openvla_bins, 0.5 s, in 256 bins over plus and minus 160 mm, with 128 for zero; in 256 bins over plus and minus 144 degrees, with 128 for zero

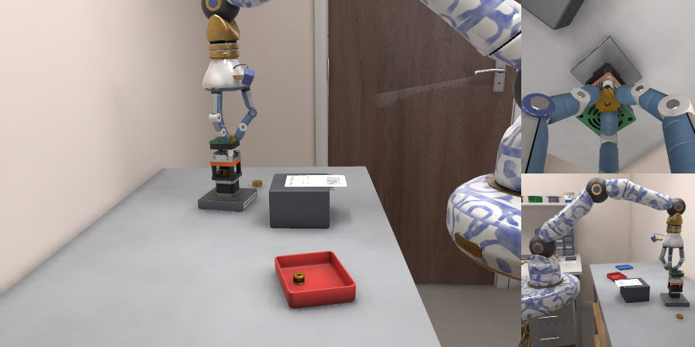R -64 -81 933, 5 97 25, -100 6 -2, 19, tips 0 -18 146, 15 8 146, -15 10 146. Base. Camera 322, -4 -96 -26

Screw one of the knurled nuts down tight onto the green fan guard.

129 129 128 131 179 141 7 128 128 128 128 128 128 128 128 128 128 128 128
